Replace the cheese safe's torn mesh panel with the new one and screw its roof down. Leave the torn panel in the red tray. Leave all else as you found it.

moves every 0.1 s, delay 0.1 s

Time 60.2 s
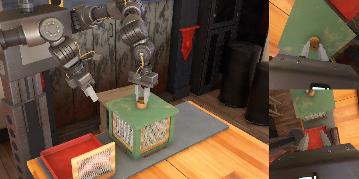C527 R466630490534591525559500419040e384571455 L513649518500600500415500552027e498565578

hold
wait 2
L500499500500479500500
L500499500500457500500e502504500
L500499500500443500500e501503499
L500499500500441500500e500500499
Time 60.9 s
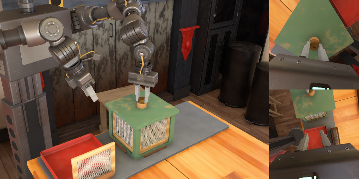C527 R466630490534591525559500419040e384570455 L513649518500600500402500519027e499566578

L500499500500441500500e500500500
L500499500500442500500e499499499
L500499499500442500500e498499498
L500499499500442500500e499499499
L500499499500442500500e499500499
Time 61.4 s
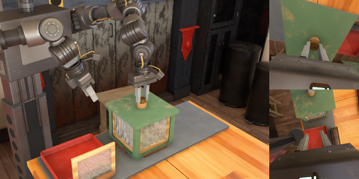C527 R466630490534591525559500419040e384570454 L512649518500600500431500428027e499566578

L500499499500443500500e499500499
L500499499500443500500e499500499
L501499499500442500500e499499499
L501499499500443500500e499500499
L501499499500443500500e499499500
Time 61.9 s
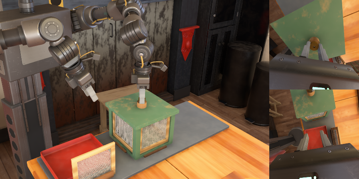C527 R466630490534591525559500419040e384570454 L512649518500600500522500402027e499566577

L501499500500442500500e500500500
L501499500500443500500e500500500
L501499500500442500500e499499499
L501499500500443500500e499499500
L501499500500442500500e500500500
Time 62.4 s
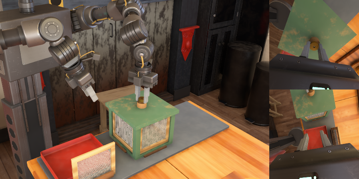C527 R466630490534591525559500419040e384570454 L513649518500600500593500464027e499566577

L501499500500443500500e500500500
L501499500500442500500e500499500
L501499500500442500500e500499501
L501499500500443500500
L501499500500446500500
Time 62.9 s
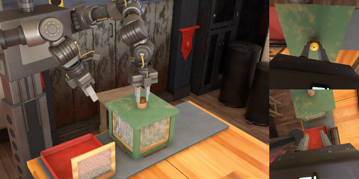C527 R466630490534591525559500419040e384570454 L513649518500600500582500558027e499567577

L501499500500460500500e503506501
L500499500500478500511
L500499500500494500500
L500499500500506500500
L500500500500526500500e496491500
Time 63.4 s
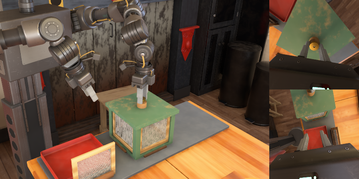C527 R466630490534591525559500419040e384570454 L513649518500600500547500588038e500568577

L500500500500546500500
L499500501500558500500
L499500501500560500500
L500500501500560500500
L501499500500559500500
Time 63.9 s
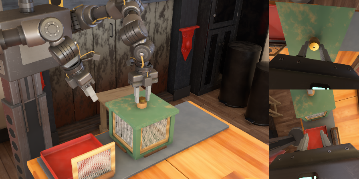C527 R466630490534591525559500419040e384570454 L513649518500600500597500525038e497562577

L500500500500559500500e498497500
L499500500500560500500e501501501
L500500500500560500500e502503501
L500499500500560500500
L500500500500560500500e499499500
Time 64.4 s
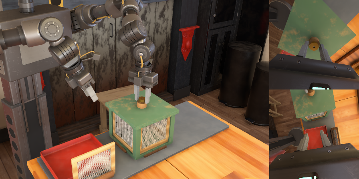C527 R466630490534591525559500419040e384570454 L513649518500600500572500431038e496562577

L499500500500560500500e501501501
L500500500500561500500e502503501
L500499500500561500500
L500500501500560500500e500499501
L500499501500559500500e502501501
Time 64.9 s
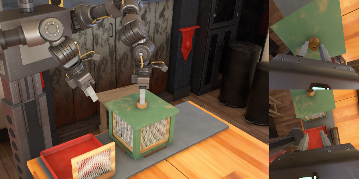C527 R466630490534591525559500419040e384571454 L513649518500600500477500403038e496561577

L500500500500560500500e502503501
L500500500500560500500e500500500
L500500500500560500500e499499500
L500499500500560500500e500499501
L500500500500561500500e501501501
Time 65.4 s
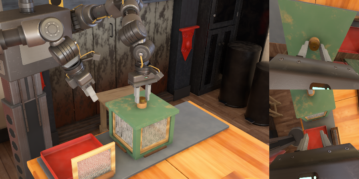C527 R466630490534591525559500419040e384571454 L513649518500600500405500468038e496561577

L499500500500560500500
L500500500500560500500e500499501
L500499500500560500500e501500501
L500500501500560500500e501500501
L500500500500557500500e500500500
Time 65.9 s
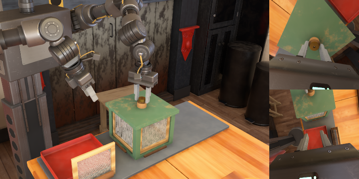C527 R466630490534591525559500419040e384570454 L513649518500600500424500565038e496561577

L499500500500543500500
L499500500500526500462
L500500500500512500500
L500500501500505500500
L501500500500502500500
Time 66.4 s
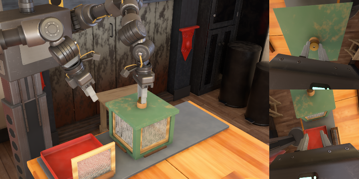C527 R466630490534591525559500419040e384570454 L513649518500600500469500595027e496560577

hold
hold
hold
hold
L500500500500477500500
L500500500500454500500
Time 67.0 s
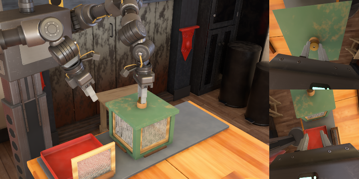C527 R466630490534591525559500419040e384570454 L513649518500600500468500595027e496561577

L500500500500441500500
L500500500500440500500
L500500500500439500500e505510500
L500500500500439500500e502505500
L500500500500440500500e500501500
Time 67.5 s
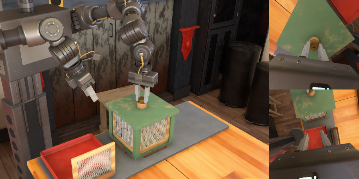C527 R466630490534591525559500419040e384570454 L513649518500600500403500526027e499566577

L500500500500439500500e499499500
L500500500500440500500e501501502
L500500500500440500500e501501501
L500500500500440500500e500500501
L500500500500440500500e499498501
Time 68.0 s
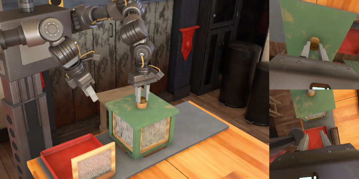C527 R466630490534591525559500419040e384570454 L513649518500600500429500430027e499566577

L500500500500440500500
L500500500500440500500e501500501
L500500500500439500500e500498501
L500500500500440500500e499498500
L500500500500440500500e500500500
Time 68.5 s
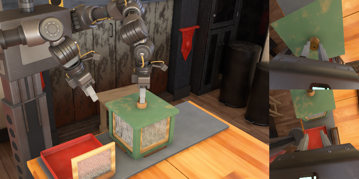C527 R466630490534591525559500419040e384570454 L513649518500600500523500403027e499566577

L500500500500440500500e500500500
L500500500500440500500e501501501
L500500500500440500500e500500500
L500500500500440500500e500499500
L500500500500440500500e500500499
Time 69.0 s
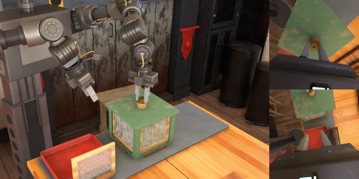C527 R466630490534591525559500419040e384570454 L513649518500600500595500469027e499565578

L500500500500439500500e501502500
L500500500500439500500e500500500
L500500500500440500500
L500500500500443500500e502504500
L500500500500460500500
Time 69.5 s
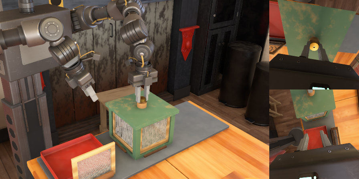C527 R466630490534591525559500419040e384570454 L513649518500600500575500566027e499567578

L500500500500479500511e498497498
L500500500500494500500
L500500500500505500500
L500500500500526500500
L500500500500546500500
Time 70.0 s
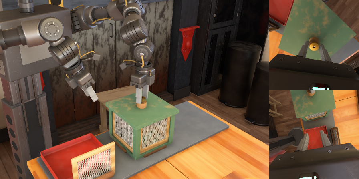C527 R466630490534591525559500419040e384570454 L513649518500600500559500580038e499566578

L500500500500557500500
L500499500500559500500
L500499500500560500500
L500500500500560500500e497495500
L500500500500560500500e499499500
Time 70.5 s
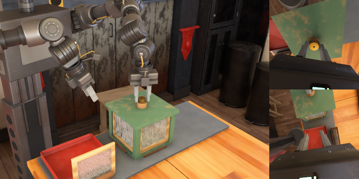C527 R466630490534591525559500419040e384570454 L513649518500600500600500497038e496561577

L500500500500560500500e500500501
L500500501500559500500e500499500
L500499500500560500500e500500501
L500499500500560500500e500501500
L499500500500560500500e500500500
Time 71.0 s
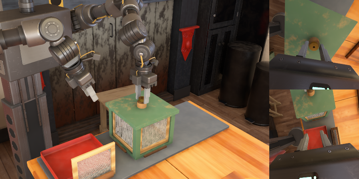C527 R466630490534591525559500419040e384571454 L513649518500600500549500413038e496562577

L500500500500560500500e500499501
L500500500500560500500e501501501
L500500500500560500500
L500500500500560500500e500499501
L500499500500560500500e500500501
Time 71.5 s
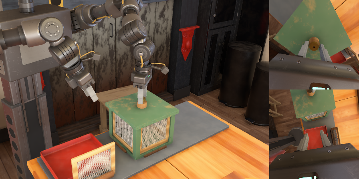C527 R466630490534591525559500419040e384570454 L513649518500600501451500413038e496561577

L500500500500560500500e502502502
L500500500500559500500e500500501
L500500501500560500500e501500501
L500500501500560500500e500499501
L500499500500560500500e501500501
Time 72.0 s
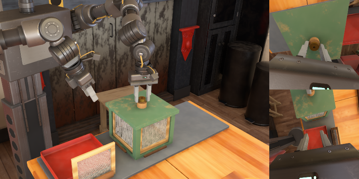C527 R466630490534591525559500419040e384570454 L513649518500600500400500497038e496561577

L499500500500560500500e501500501
L499500500500560500500e501500501
L500500500500560500500e499499500
L501499500500557500500
L500500500500543500500
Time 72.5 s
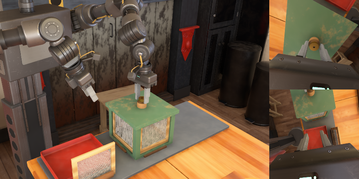C527 R466630490534591525559500419040e384571454 L513649518500600500446500584038e496560577

L499500501500525500462
L500500500500512500500
L500499500500506500500
hold
hold
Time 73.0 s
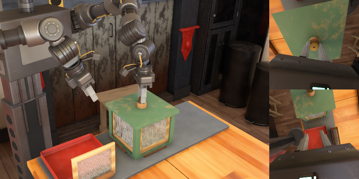C527 R466630490534591525559500419040e384570455 L513649518500600500478500598027e495559577

hold
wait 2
L500500500500477500500
L500500500500454500500
L500500500500440500500
L500500500500439500500
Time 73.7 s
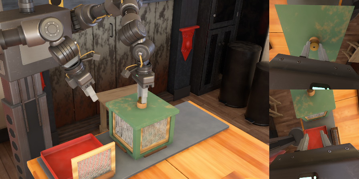C527 R466630490534591525559500419040e384570454 L513649518500600500442500582027e497562577

L500500500500439500500
L500500500500439500500e504509499
L500500500500439500500e502504501
L500500500500439500500e501502500
L500500500500440500500e500500500
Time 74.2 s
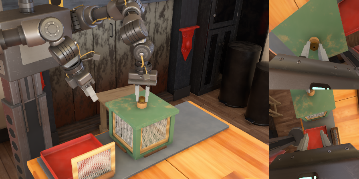C527 R466630490534591525559500419040e384570454 L513649518500600500400500491027e499566577

L500500500500439500500e499499499
L500500500500439500500e500500501
L500500500500439500500e500500501
L500500500500440500500e500499501
L500500500500439500500e500500500
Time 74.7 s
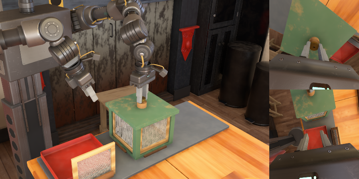C527 R466630490534591525559500419040e384570454 L513649518500600500457500410027e498565577

L500500500500440500500e501502500
L500500500500439500500e500500500
L500500500500440500500e500499501
L500500500500439500500e500499500
L500500500500439500500e500500500
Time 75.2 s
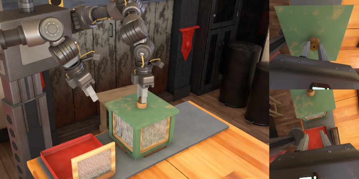C527 R466630490534591525559500419040e384570454 L513649518500600500556500417027e499565577

L500500500500439500500e500500500
L500500500500440500500e500500500
L500500500500439500500e500500499
L500500500500439500500e500500500
L500500500500439500500e500499500
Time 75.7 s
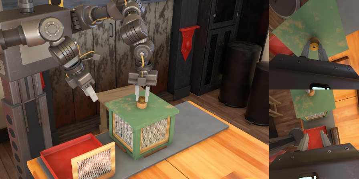C527 R466630490534591525559500419040e384570454 L513649518500600500600500506027e499565578

L500500500500439500500
L500500500500443500500e502504500
L500500500500459500500
L500500500500479500511
L500500500500494500500
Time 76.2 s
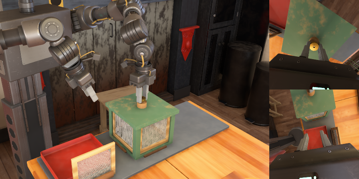C527 R466630490534591525559500419040e384570454 L513648518500600500559500580027e499567578

L500500500500505500500
L500499500500526500500
L500499500500545500500
L500499500500557500500
L499500500500559500500
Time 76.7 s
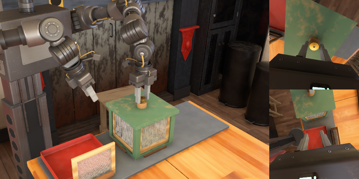C527 R466630490534591525559500419040e384570454 L513648518500600500585500552038e498565578

L500500500500560500500
L500500500500560500500
L500500501500561500500e497495500
L500499501500560500500e500499500
L500500500500559500500
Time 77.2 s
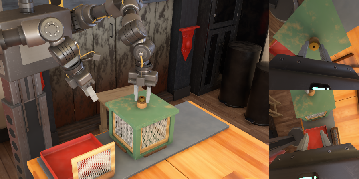C527 R466630490534591525559500419040e384571455 L513648518500600500589500454038e496561577

L500500500500560500500e500500500
L500500500500560500500e501502501
L500500500500560500500e501502501
L500499500500560500500e500499501
L500499500500560500500e499498501
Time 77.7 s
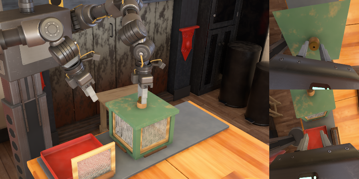C527 R466630490534591525559500419040e384570454 L513649518500600500507500400038e496561577

L500500500500560500500e500499501
L500500500500560500500e501502501
L500500500500560500500
L500500500500560500500e500499501
L499500500500560500500e501501501
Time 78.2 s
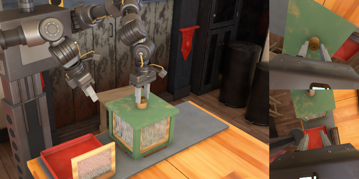C527 R466630490534591525559500419040e384570454 L513648518500600501418500443038e496561577

L500500500500559500500e502502502
L500500501500560500500e500499501
L500499500500560500500e500499501
L499500500500560500500e501500501
L500500500500560500500e501501501
